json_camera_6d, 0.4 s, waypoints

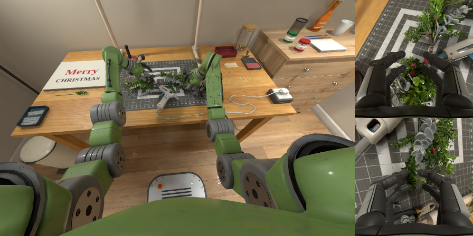R 64 -218 772, -38 13 91, 5 -99 16, 19, tips 18 -19 145, 18 16 145, -18 26 145, -18 -16 145. L -179 -282 775, 52 3 86, 45 84 -30, 35, tips 18 25 147, 18 -25 147, -18 -25 147, -18 25 147. Camera 581, 0 -53 -85
{"right": {"position": [0.064, -0.218, 0.772], "rotation": [-0.923, -0.104, -0.370, 0.046, -0.986, 0.163], "gripper": 0.019, "thumb": [0.018, -0.019, 0.145], "index": [0.018, 0.016, 0.145], "middle": [-0.018, 0.026, 0.145], "ring": [-0.018, -0.016, 0.145]}, "left": {"position": [-0.179, -0.282, 0.775], "rotation": [0.728, -0.542, -0.420, 0.451, 0.840, -0.301], "gripper": 0.035, "thumb": [0.018, 0.025, 0.147], "index": [0.018, -0.025, 0.147], "middle": [-0.018, -0.025, 0.147], "ring": [-0.018, 0.025, 0.147]}}

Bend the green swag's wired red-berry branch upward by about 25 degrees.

{"right": {"position": [0.063, -0.213, 0.779], "rotation": [-0.921, -0.114, -0.373, 0.046, -0.982, 0.185], "gripper": 0.018, "thumb": [0.018, -0.018, 0.145], "index": [0.018, 0.016, 0.145], "middle": [-0.018, 0.019, 0.145], "ring": [-0.018, -0.016, 0.145]}, "left": {"position": [-0.179, -0.284, 0.777], "rotation": [0.728, -0.542, -0.420, 0.452, 0.840, -0.301], "gripper": 0.034, "thumb": [0.018, 0.026, 0.147], "index": [0.018, -0.024, 0.147], "middle": [-0.018, -0.024, 0.147], "ring": [-0.018, 0.024, 0.147]}}
